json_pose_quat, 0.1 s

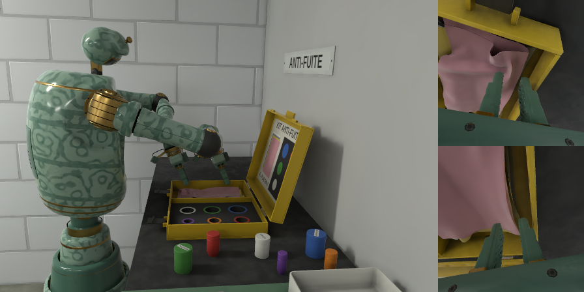R 546 -102 880, 32 -23 -92, 33 93 -12, 22. L 389 -43 880, 31 -23 -92, 34 93 -12, 22. Base. Camera -87 -1258 1328, 45 87 -22, 89 -45 2
{"right": {"position": [0.546, -0.102, 0.880], "rotation": [0.179, 0.155, 0.967, -0.093], "gripper": 0.022}, "left": {"position": [0.389, -0.043, 0.880], "rotation": [0.175, 0.158, 0.968, -0.090], "gripper": 0.022}, "base": [0.000, 0.000, 0.000]}

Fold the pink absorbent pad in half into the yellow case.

{"right": {"position": [0.547, -0.100, 0.902], "rotation": [0.168, 0.162, 0.971, -0.055], "gripper": 0.034}, "left": {"position": [0.390, -0.042, 0.902], "rotation": [0.165, 0.165, 0.971, -0.052], "gripper": 0.035}}
